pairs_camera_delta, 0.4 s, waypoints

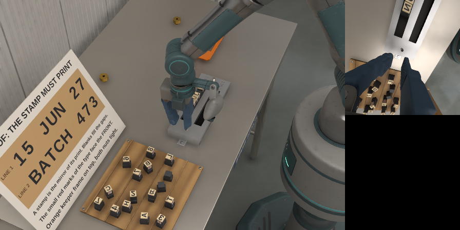R 38 22 1362, 8 67 74, 93 22 -30, 24. Base. Camera 1129, 0 -66 -76

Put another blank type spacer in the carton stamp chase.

position x=-30 y=+81 z=-70 rotation rx=-2.3 ry=+1.1 rz=-6.0 | base forward=+0 left=+0 turn_left=+0.0
